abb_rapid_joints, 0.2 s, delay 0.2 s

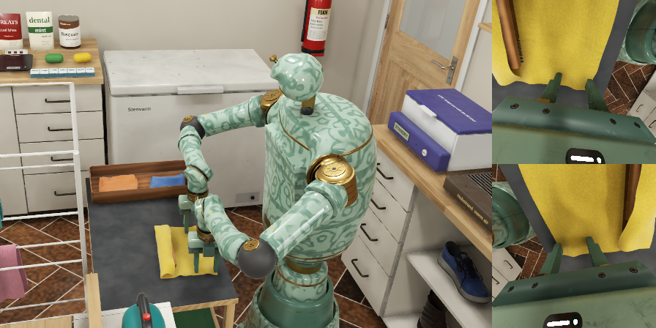R joints 71 29 -87 117 99 -110 35, 368 -81 14, 2 1 -100, 100 -4 1, 46. L joints 80 35 -97 118 99 -99 19, 375 114 13, 0 0 -100, -99 14 0, 46. Torso joints 319. Base. Camera 712 1371 1132, -28 -82 -50, -96 28 8
T_ROB_R: MoveAbsJ [70.7,29.3,-87.4,117.2,99.1,-110.5,35.2], vmax, fine, tool0;
T_ROB_R: g_MoveTo 46.1;
T_ROB_L: MoveAbsJ [80.2,34.5,-97.3,118.3,98.8,-98.6,18.6], vmax, fine, tool0;
T_ROB_L: g_MoveTo 45.6;
Set_torso [318.8];
Set_base [0.0,0.0,0.0];

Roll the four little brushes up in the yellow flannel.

T_ROB_R: MoveAbsJ [70.4,29.3,-87.2,116.7,98.6,-110.2,34.4], vmax, fine, tool0;
T_ROB_R: g_MoveTo 40.9;
T_ROB_L: MoveAbsJ [79.7,34.4,-97.2,117.6,98.2,-98.2,17.9], vmax, fine, tool0;
T_ROB_L: g_MoveTo 38.6;
Set_base [-0.1,0.0,0.0];
